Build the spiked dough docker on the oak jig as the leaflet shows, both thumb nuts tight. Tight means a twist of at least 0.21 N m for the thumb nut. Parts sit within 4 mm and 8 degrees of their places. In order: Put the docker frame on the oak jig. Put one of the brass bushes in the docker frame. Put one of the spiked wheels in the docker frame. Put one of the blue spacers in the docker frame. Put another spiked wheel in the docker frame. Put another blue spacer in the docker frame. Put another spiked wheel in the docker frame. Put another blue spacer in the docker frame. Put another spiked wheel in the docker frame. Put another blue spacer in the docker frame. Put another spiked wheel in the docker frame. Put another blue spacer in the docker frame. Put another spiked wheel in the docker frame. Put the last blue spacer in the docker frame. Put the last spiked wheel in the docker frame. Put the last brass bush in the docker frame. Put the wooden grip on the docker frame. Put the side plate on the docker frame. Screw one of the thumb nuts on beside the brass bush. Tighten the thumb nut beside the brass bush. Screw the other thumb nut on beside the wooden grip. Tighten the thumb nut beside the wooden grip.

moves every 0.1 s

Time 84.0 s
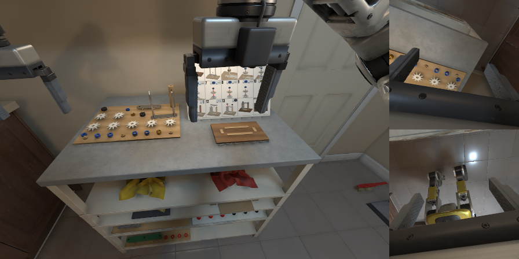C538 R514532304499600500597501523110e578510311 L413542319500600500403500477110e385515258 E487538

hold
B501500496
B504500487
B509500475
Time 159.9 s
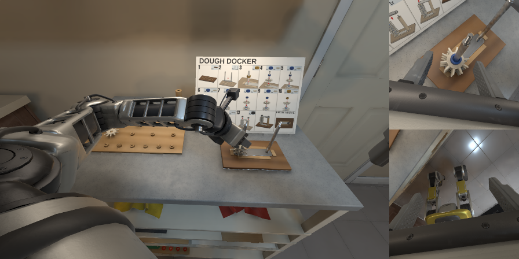C540 R565533269499600500582501443110e614510227 L534580337559571539555500416068e431553330 E535540

L460503512499506500500
L456510516499507500500
L455511518500506500500
L454511518500505500500
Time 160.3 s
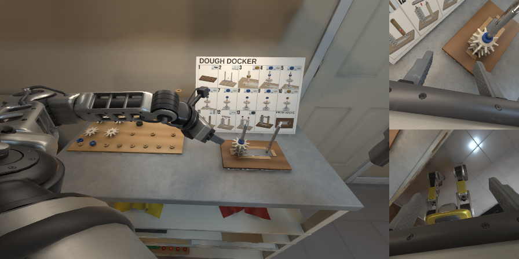C540 R565533269499600500582501443110e614510227 L515583344563571533547500412068e409543319 E535540

L453510517
L453509517
L452507516500498501500
L451506515500497501500e480473471
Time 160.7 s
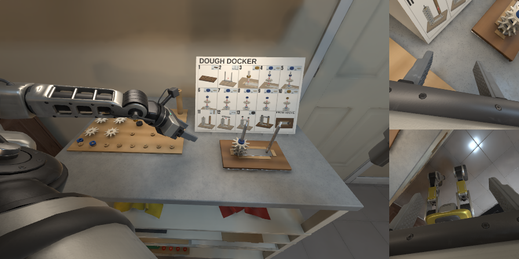C540 R565533269499600500582501443110e614510227 L494586351563571532546500411068e395528306 E535540

L451506514500495500500
L451504513500494500500
L450503511500495500500
L449502510500495500500
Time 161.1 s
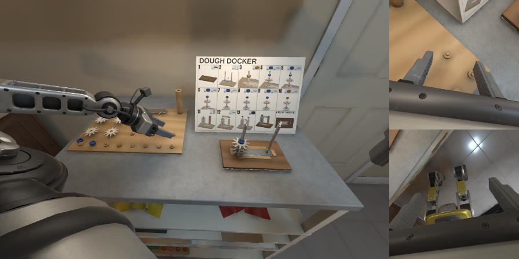C540 R565533269499600500582501443110e614510227 L471588357560571537553500415068e390518293 E535540

L449501510500496500500
L450500509500498500500
L450499507e490511474
L450499507500499501500e491513475
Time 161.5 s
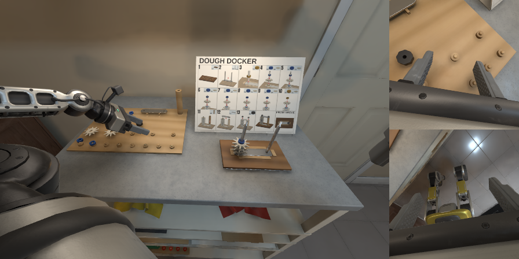C540 R565533269499600500582501443110e614510227 L448588361559571540556500417068e385519281 E535540

L450499507e494511481
L450499506
L452499505500501500500
L457500505
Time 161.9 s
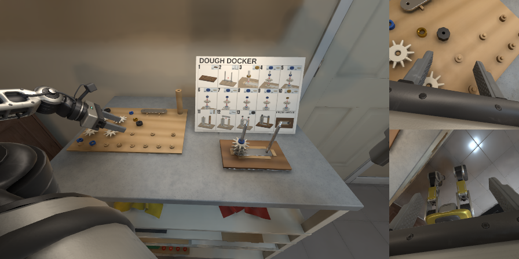C540 R565532269499600500582501443110e614510227 L426587363558571540557500418068e383524274 E535540

L468504504
L479506503
L490504502
L497501501
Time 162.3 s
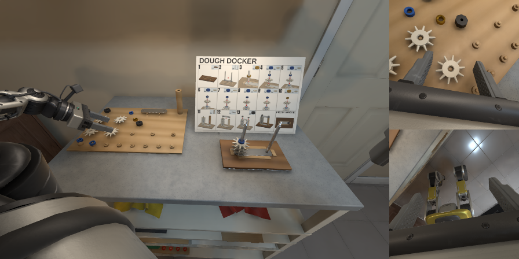C540 R565532269499600500582501443110e614510227 L416589364559571540556500417068e383526275 E535540

hold
hold
L500509500
L500518500
L500519500
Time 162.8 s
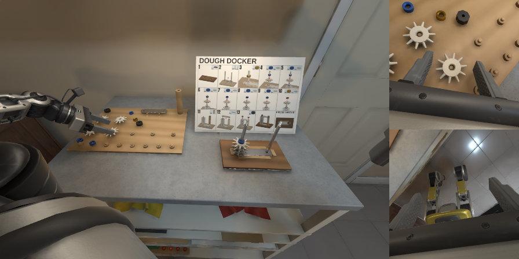C540 R565532269499600500582501443110e614510227 L416593364558571540556500417068e383527276 E535540

L500515500
L500508500
L500503500
hold
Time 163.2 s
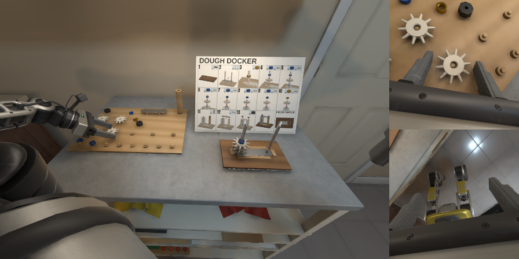C540 R565532269499600500582501443110e614510227 L416597364558571540556500417068e383528277 E535540

hold
L500500500500500500481
hold
hold
hold
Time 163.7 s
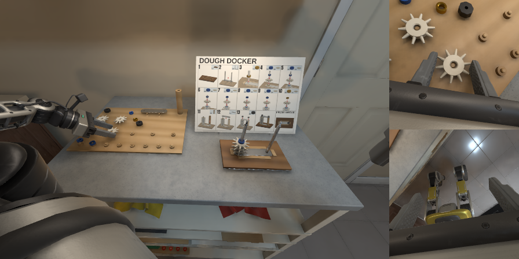C540 R565532269499600500582501443110e614510227 L416597364558571540556500417055e383528277 E535540

L500498500500500500493
L501489500500500500504
L504480499
L517477498500501500500
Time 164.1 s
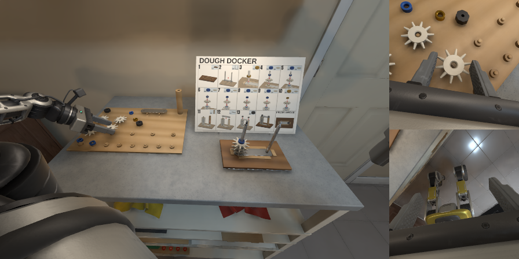C540 R565532269500600500582501443110e614510227 L418591364558571540556500417055e383526275 E535540

L532477496500503500500
L543479495500503500500e501492501
L548481494500503500500
L550482494500503500500
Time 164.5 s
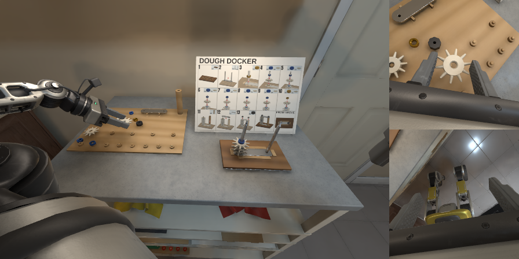C540 R565533269500600500582501443110e614510227 L437582362560571537553500415055e383522276 E535540

L552483493500503499500
L552483492500503499500
L551483491500503500500
L551484491500503500500
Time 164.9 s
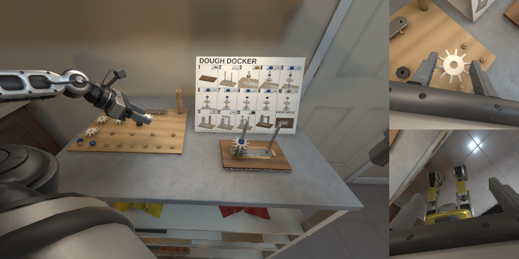C540 R565533269500600500582500443110e614510227 L460575358561571534548500413055e386517282 E535540

L552486490500502499500e507501522
L552486489500501499500
L551486489500501500500
L551488488
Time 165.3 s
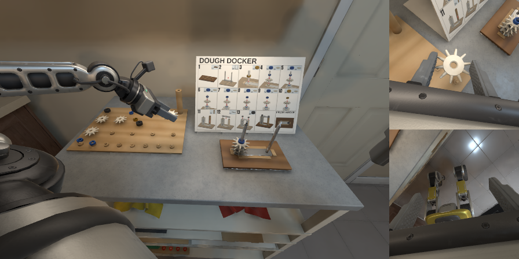C540 R565532269500600500582501443110e614510227 L483568354562571533546501411055e389518293 E535540

L552489488
L551489487
L550488487500499499500
L551488487500497499500e543537545
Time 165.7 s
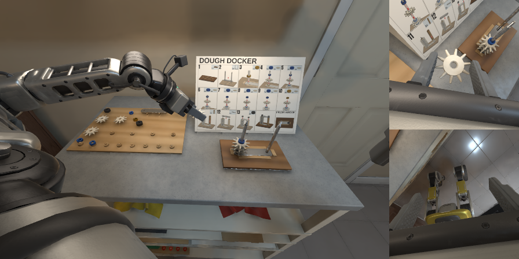C540 R565532269500600500582501443110e614510227 L506563348562571533547500412055e400533312 E535540

L551489487500497499500
L551490486500497500500
L550491485500496500500
L548493486500495500500
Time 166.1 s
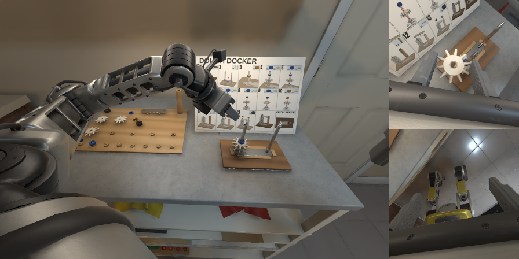C540 R565532269500600500582500443110e614510227 L526559343561571536552500414055e425545329 E535540

L543497486500495500500
L530503490
L517509495500499500500
L507508498
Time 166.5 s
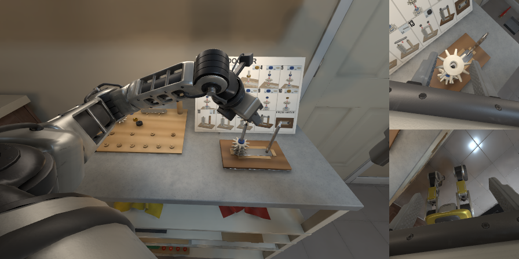C540 R565532269500600500582501443110e614510227 L540561339558571540556500417055e443549334 E535540

hold
hold
hold
L499506500500499500500
L499511500
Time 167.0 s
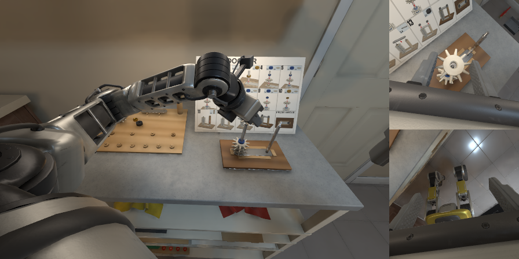C540 R565532269499600500582501443110e614510227 L540562339558571540556500417055e443550334 E535540

L500514500
L500515500
L500519499
L500524499
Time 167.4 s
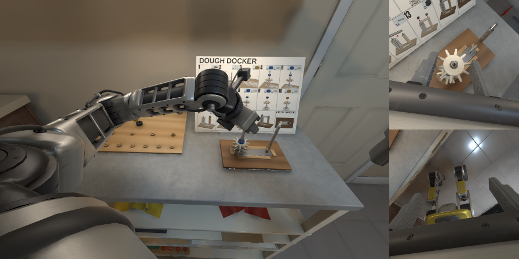C540 R565532269499600500582501443110e614510227 L540569338558571540557500418055e442553333 E535540

L500527500
L499528500
L499522500
L500515500
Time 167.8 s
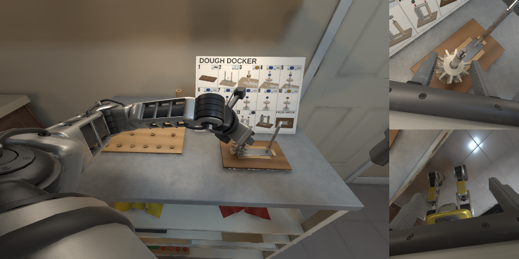C540 R565532269499600500582501443110e614510227 L540581338558571540557500418055e439558330 E535540

L500507500
L500502500
hold
hold
L500500500500500500514
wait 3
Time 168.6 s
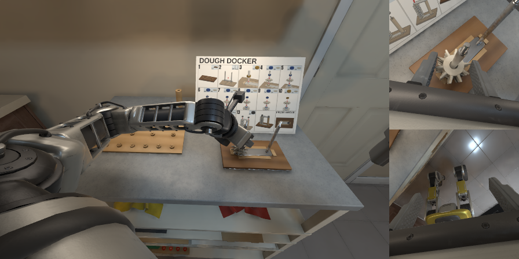C540 R565532269499600500582501443110e614510227 L540582338558571540557500418055e439559330 E535540

hold
hold
L496495498
L490486495e492489502
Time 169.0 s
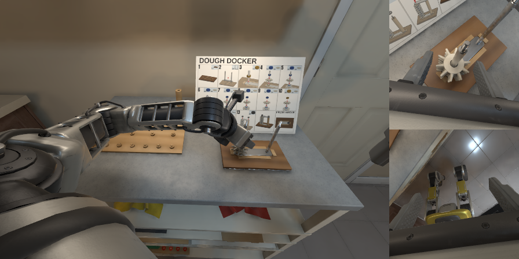C540 R565532269499600500582501443110e614510227 L539581338558571540557500418069e438559330 E535540

L480482498
L467486506
L459492516
L455499523
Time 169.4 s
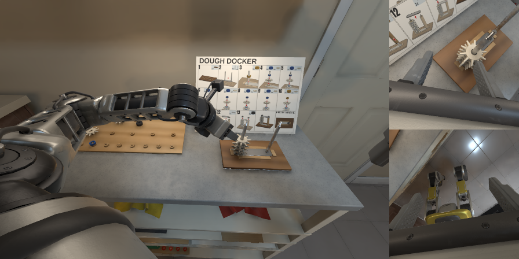C540 R565533269499600500582501443110e614510227 L524576342558571540557500418069e424551327 E535540

L454504526
L455505527
L455504528
L454504528
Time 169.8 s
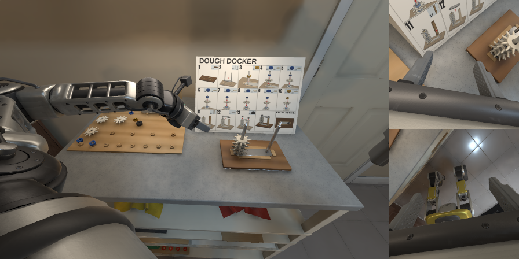C540 R565533269499600500582501443110e614510227 L503578354558571540557500418069e403538315 E535540

L454505528
L455506527
L455505527
L454505528
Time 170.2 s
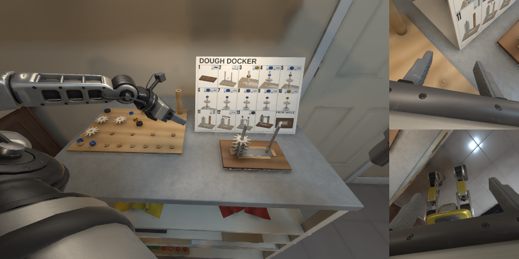C540 R565533269499600500582501443110e614510227 L483580366558571540557500418069e394525304 E535540

L454505528e492490486
L455505527
L455505527
L455505527
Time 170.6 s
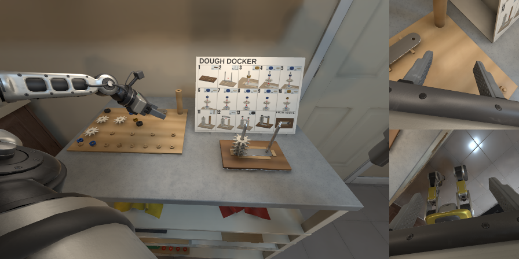C540 R565533269499600500582501443110e614510227 L462583378558571540557500418069e392523299 E535540

L455505527
L455505527
L455505527
L455505527
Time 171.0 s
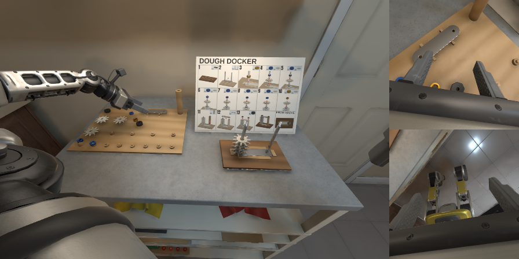C540 R565533269499600500582501443110e614510227 L442585391559571540557500418069e392525301 E535540

L456506527
L458507526
L465509521
L476512514
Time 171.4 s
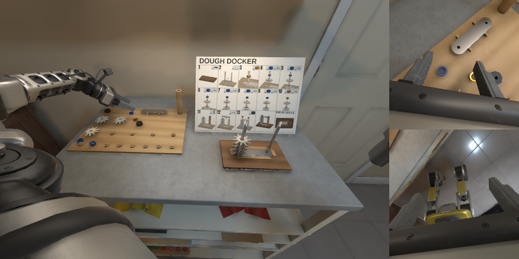C540 R565533269499600500582501443110e614510227 L425588400559570540556500417069e397531308 E535540

L487510508
L495505503
hold
L500500500500499500500
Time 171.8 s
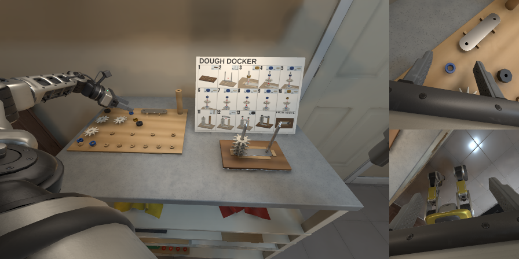C540 R565533269499600500582501443110e614510227 L423590402558571540557500418069e399534310 E535540

hold
hold
L500509501500500500462
L501517501
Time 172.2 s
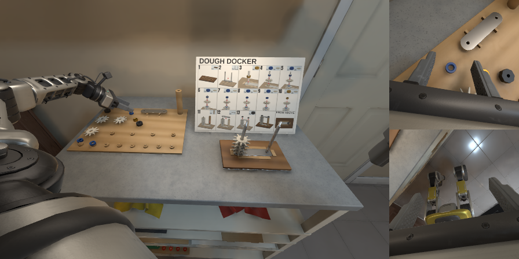C540 R565533269499600500582501443110e614510227 L423593402558571540557500418045e399534311 E535540

L501519501
L500516501
L500509500
hold
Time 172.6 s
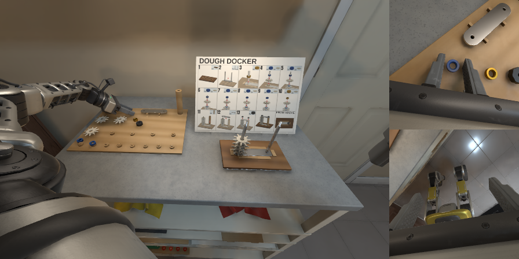C540 R565533269499600500582501443110e614510227 L423598402558570540557500418031e401537312 E535540

hold
hold
L500500500500500501481
hold
hold
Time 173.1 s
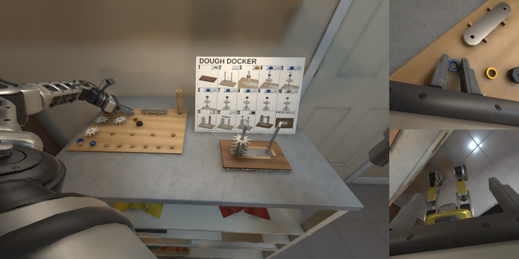C540 R565533269499600500582501443110e614510227 L423598402558571540557500418020e400536312 E535540

hold
L501498500
L503489498
L508479496
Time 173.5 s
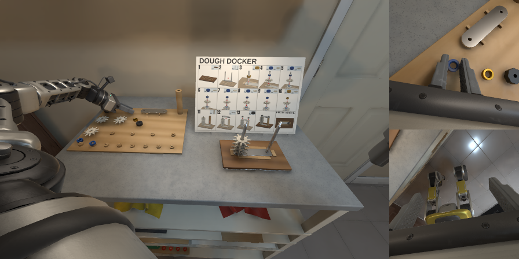C540 R565533269499600500582501443110e614510227 L424596402558571540557500418020e400535311 E535540

L520476489
L533479482
L540482478500500499500
L542485476
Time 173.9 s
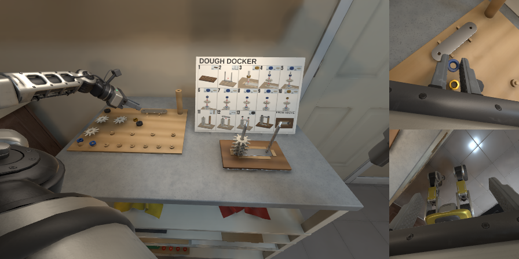C540 R565533269500600500582501443110e614510227 L439586394558571541557500418020e394528304 E535540

L544487476e493492489
L544487476
L544487476
L543487476
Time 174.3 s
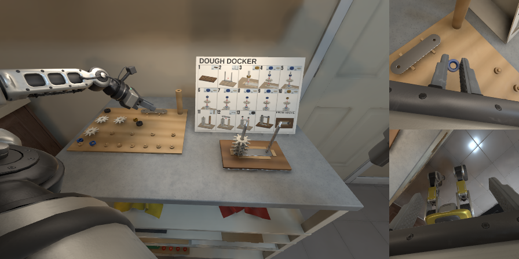C540 R565533269500600500582501443110e614510227 L458580383558571541557500418020e392524300 E535540

L543487476
L544487476
L544487476
L544488476
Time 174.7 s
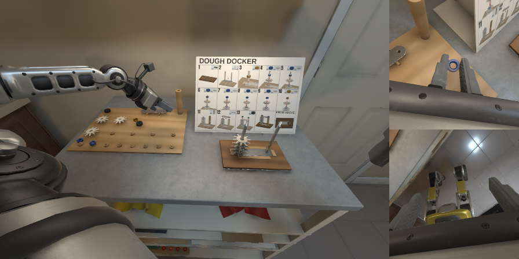C540 R565533269500600500582501443110e614510227 L478574372558571541557500418020e393524301 E535540

L543487477
L543487477
L543487476
L544487476
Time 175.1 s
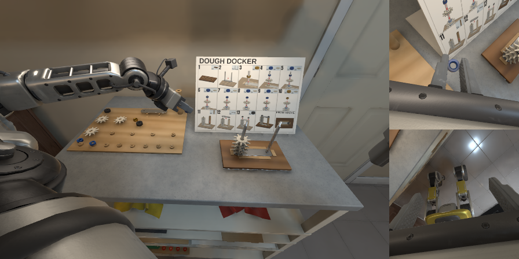C540 R565533269500600500582501443110e614510227 L497568362558571540557500418020e398531309 E535540

L544487477500501500500
L543487477e535521530
L543487476
L544487476
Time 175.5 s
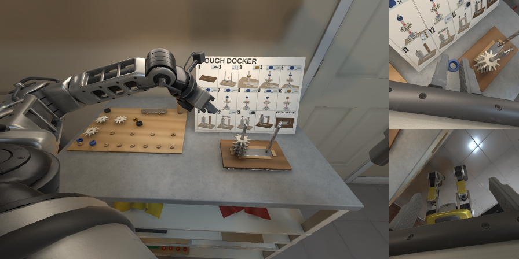C540 R565533269500600500582501443110e614510227 L517562351558571540556500417020e413541323 E535540

L544488476
L543488476
L540490478
L535495481
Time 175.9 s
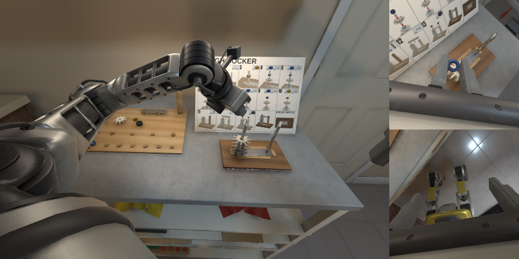C540 R565533269500600500582501443110e614510227 L535557341558571540556500417020e436546333 E535540

L523504487
L512510493
L504508497
L501503499
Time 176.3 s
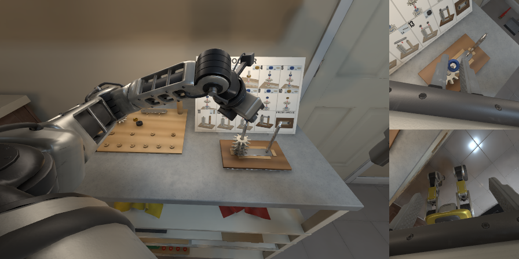C540 R565533269500600500582501443110e614510227 L540560338558571540556500417020e444549334 E535540

hold
hold
L499505500
L499510500
L499513500
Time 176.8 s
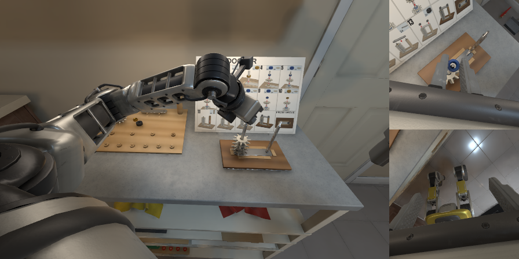C540 R565533269499600500582501443110e614510227 L540562338558571540556500417020e443550334 E535540

L500515500
L500518499
L500521500
L500523500
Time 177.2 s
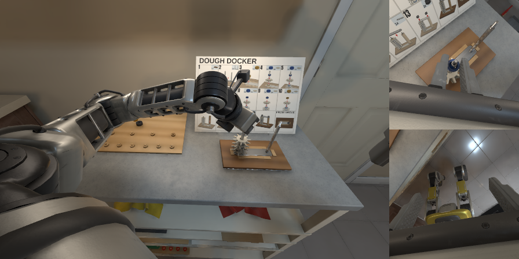C540 R565533269499600500582501443110e614510227 L540569338558571540556500417020e441553332 E535540

L500525500
L500520500e495505497
L500514500
hold
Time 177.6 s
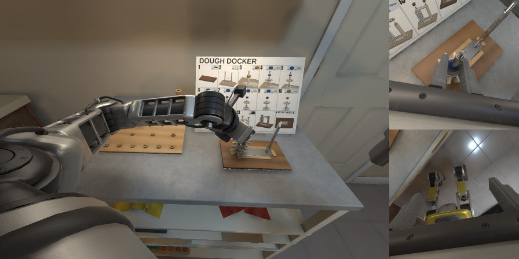C540 R565533269500600500582501443110e614510227 L540579338558571540556500417020e439556331 E535540

L500502500
hold
hold
L500500500500500500540
L500500500500500500540
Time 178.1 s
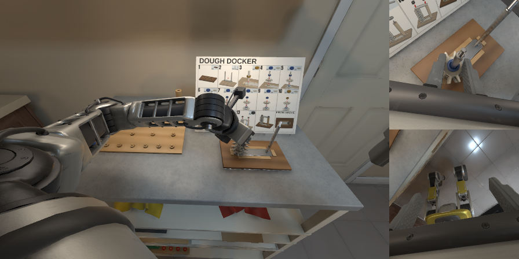C540 R565533269499600500582501443110e614510227 L540580338558571540556500417043e439557331 E535540

L500500500500500500540
hold
hold
hold
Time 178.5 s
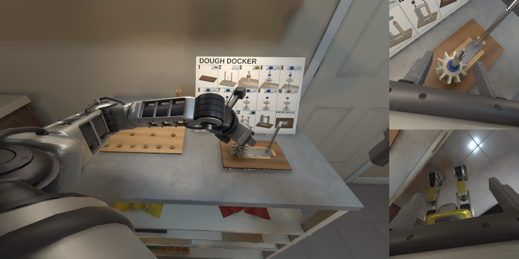C540 R565533269499600500582501443110e614510227 L540580338558571540556500417068e439557331 E535540

L496495498
L491487495
L481484498
L468488507500502500500
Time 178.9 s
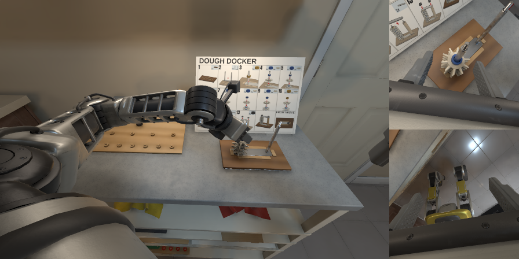C540 R565533269499600500582501443110e614510227 L534575338559571540556500417068e435554331 E535540

L460495515500504500500
L456501521500504500500
L454505523499503500500
L454506524500503500500
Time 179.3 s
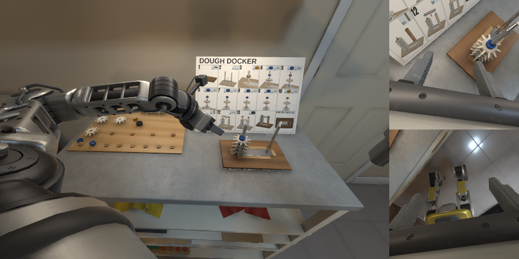C540 R565533269499600500582501443110e614510227 L514575347561571536551500414068e411544321 E535540

L454506524
L453506523
L452507522
L451507521499499500500
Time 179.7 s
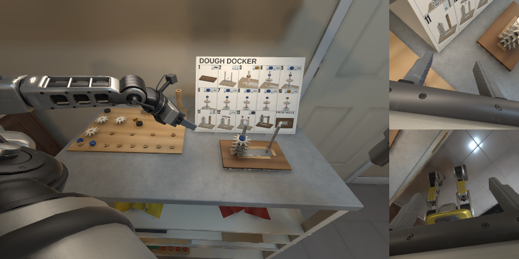C540 R565533269499600500582501443110e614510227 L493578357561571536551500414068e396529307 E535540

L451507520500497500500e485477474
L451508519500496500500e488481476
L451508518500496500500
L450508518500497501500
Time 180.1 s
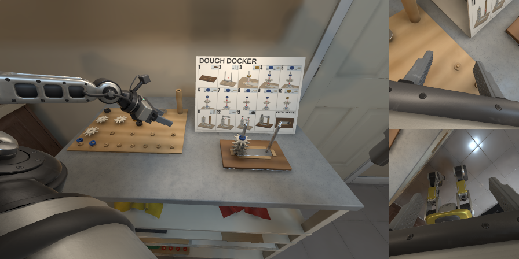C540 R565533269499600500582501443110e614510227 L470581365559571539556500417068e390519296 E535540

L450507518500497501500
L451506518
L451506518500499500500
L451505519
